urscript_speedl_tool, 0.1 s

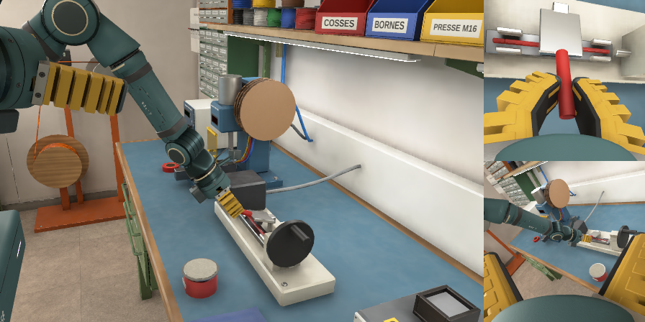R -174 59 417, 40 15 91, 85 30 -42, 87. L -12 443 848, 58 82 5, 28 -14 -95, 11. Camera 1412, 1 35 94, 100 -2 0

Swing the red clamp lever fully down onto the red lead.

speedl(in_tool([0.000, 0.000, 0.000, 0.00, 0.00, 0.00]), a=5) # right
rq_move(1) # right
speedl(in_tool([-0.056, -0.005, 0.050, 0.00, 0.00, 0.00]), a=5) # left
rq_move(235) # left
